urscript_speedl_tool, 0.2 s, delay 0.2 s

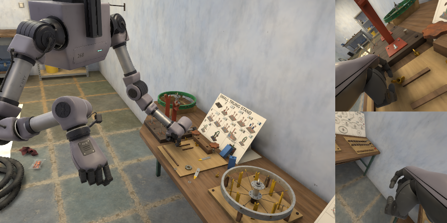R -172 509 580, 0 100 0, 68 0 -73, 10, tips 15 28 108, 22 64 110, 5 43 74, -11 40 66, -27 38 60. L 94 851 1340, 0 100 0, 45 0 -89, 7, tips 15 -30 108, 22 -62 109, 5 -43 74, -11 -40 66, -27 -38 59. Base. Camera 871, 3 42 90, 100 -6 0

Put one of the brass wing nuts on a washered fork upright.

speedl(in_tool([0.000, 0.000, 0.000, 0.00, 0.00, 0.00]), a=5) # right
rq_move(227) # right
set_thumb([0.000, 0.000, 0.000]) # right
set_index([0.000, 0.000, 0.000]) # right
set_middle([0.000, 0.000, 0.000]) # right
set_ring([0.000, 0.000, 0.000]) # right
set_little([0.000, 0.000, 0.000]) # right
speedl(in_tool([0.000, 0.000, 0.000, 0.00, 0.00, 0.00]), a=5) # left
rq_move(254) # left
set_thumb([0.001, -0.031, 0.000]) # left
set_index([-0.004, 0.021, 0.000]) # left
set_middle([0.000, 0.000, 0.000]) # left
set_ring([0.000, 0.000, 0.000]) # left
set_little([0.000, 0.000, 0.000]) # left
set_base([0.000, 0.000, 0.00])
